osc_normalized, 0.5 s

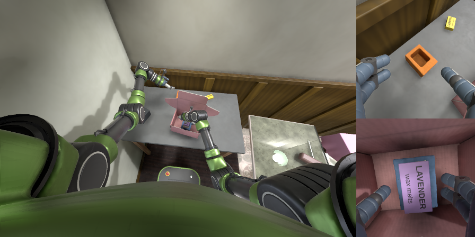R 510 -16 103, 25 -5 -97, -21 -98 0, 73, tips 0 -46 146, 12 45 147, -12 44 147. L 749 147 230, 46 -51 -72, -75 -67 0, 74, tips 0 46 145, 12 -44 147, -12 -44 146. Base. Camera 99 8 919, 46 5 -89, 11 -99 0

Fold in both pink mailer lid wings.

[-0.144, -0.167, 0.337, 0.072, -0.180, 0.282, -0.17, 0.000, 0.000, 0.000, 0.000, 0.000, 0.000, 0.000, 0.000, 0.000, 0.000, 0.000, 0.000, 0.000, 0.000, 0.000, -0.17, 0.000, 0.000, 0.000, 0.000, 0.000, 0.000, 0.000, 0.000, 0.000, 0.000, 0.000, 0.000]
